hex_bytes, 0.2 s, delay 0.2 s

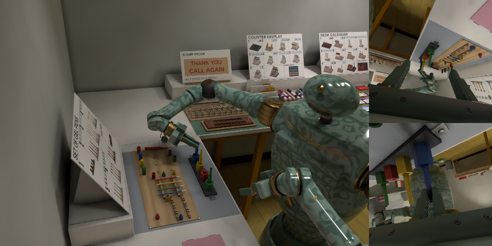R 94 801 1112, 88 42 -22, 24 0 97, 10. L 266 704 750, -34 71 62, -88 0 -48, 80. Base. Camera 901, 3 53 85, 100 -5 0

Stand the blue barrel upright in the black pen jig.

7E88067F5800800800D2780080080080080080045D800800800
